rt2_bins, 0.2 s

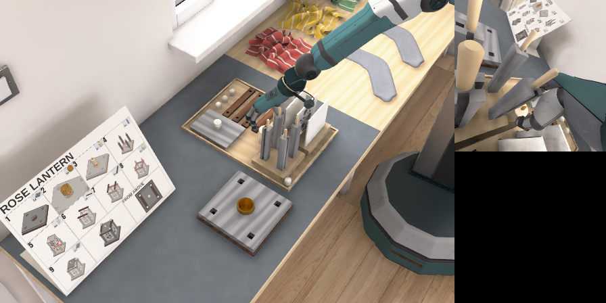R 538 -565 85, 0 0 -100, 63 -78 0, 48, tips 15 15 125, 24 78 125, 7 79 125. Base. Camera 1458 -106 1197, -53 -35 -77, -54 84 -1

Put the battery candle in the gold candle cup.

0 129 129 117 127 127 128 128 128 128 128 128 128 128 128 128 128 128 128 128
